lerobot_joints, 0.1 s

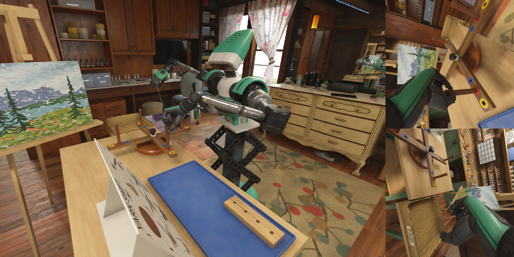R joints 87 103 -54 124 97 -64 -31, 438 -391 279, 37 -34 -86, 69 72 1, 53, tips 15 13 124, 21 80 126, 4 81 125, -12 81 122, -27 83 109. L joints 78 74 -62 122 82 -53 -37, 514 206 179, 53 15 -84, -27 96 0, 3, tips 15 -34 124, 16 -60 125, 7 -45 63, -10 -42 56, -22 -42 51. Torso joints 231. Base. Camera 707 1015 536, -34 -86 -39, -93 37 1
{"right_j1.pos": 87.4, "right_j2.pos": 102.6, "right_j3.pos": -54.5, "right_j4.pos": 123.9, "right_j5.pos": 96.8, "right_j6.pos": -63.6, "right_j7.pos": -30.9, "right_grip.pos": 55, "right_thumb_x.pos": 15.0, "right_thumb_y.pos": 12.8, "right_thumb_z.pos": 124.4, "right_index_x.pos": 20.8, "right_index_y.pos": 80.2, "right_index_z.pos": 125.6, "right_middle_x.pos": 3.8, "right_middle_y.pos": 80.8, "right_middle_z.pos": 125.4, "right_ring_x.pos": -12.5, "right_ring_y.pos": 80.6, "right_ring_z.pos": 121.9, "right_little_x.pos": -27.3, "right_little_y.pos": 83.1, "right_little_z.pos": 109.3, "left_j1.pos": 78.3, "left_j2.pos": 74.3, "left_j3.pos": -62.0, "left_j4.pos": 122.5, "left_j5.pos": 82.0, "left_j6.pos": -53.1, "left_j7.pos": -36.6, "left_grip.pos": 3, "left_thumb_x.pos": 15.2, "left_thumb_y.pos": -34.4, "left_thumb_z.pos": 124.0, "left_index_x.pos": 15.6, "left_index_y.pos": -60.3, "left_index_z.pos": 125.0, "left_middle_x.pos": 6.8, "left_middle_y.pos": -44.8, "left_middle_z.pos": 63.1, "left_ring_x.pos": -10.0, "left_ring_y.pos": -42.3, "left_ring_z.pos": 55.9, "left_little_x.pos": -22.0, "left_little_y.pos": -42.3, "left_little_z.pos": 50.9, "t1.pos": 231.2, "forward.pos": 0.0, "left.pos": 0.0, "turn_left.pos": 0.0}

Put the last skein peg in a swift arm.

{"right_j1.pos": 87.4, "right_j2.pos": 102.6, "right_j3.pos": -54.5, "right_j4.pos": 123.9, "right_j5.pos": 96.8, "right_j6.pos": -63.6, "right_j7.pos": -30.9, "right_grip.pos": 55, "right_thumb_x.pos": 15.1, "right_thumb_y.pos": 12.3, "right_thumb_z.pos": 123.6, "right_index_x.pos": 20.8, "right_index_y.pos": 80.2, "right_index_z.pos": 125.7, "right_middle_x.pos": 3.8, "right_middle_y.pos": 81.0, "right_middle_z.pos": 125.2, "right_ring_x.pos": -12.5, "right_ring_y.pos": 80.8, "right_ring_z.pos": 121.9, "right_little_x.pos": -27.2, "right_little_y.pos": 82.5, "right_little_z.pos": 109.3, "left_j1.pos": 77.6, "left_j2.pos": 74.5, "left_j3.pos": -62.4, "left_j4.pos": 122.6, "left_j5.pos": 81.3, "left_j6.pos": -52.3, "left_j7.pos": -36.6, "left_grip.pos": 0, "left_thumb_x.pos": 15.2, "left_thumb_y.pos": -41.3, "left_thumb_z.pos": 121.7, "left_index_x.pos": 16.4, "left_index_y.pos": -53.3, "left_index_z.pos": 122.7, "left_middle_x.pos": 6.8, "left_middle_y.pos": -44.8, "left_middle_z.pos": 63.0, "left_ring_x.pos": -10.5, "left_ring_y.pos": -41.8, "left_ring_z.pos": 56.5, "left_little_x.pos": -21.7, "left_little_y.pos": -42.3, "left_little_z.pos": 50.8, "t1.pos": 231.2, "forward.pos": 0.0, "left.pos": -0.1, "turn_left.pos": 0.0}
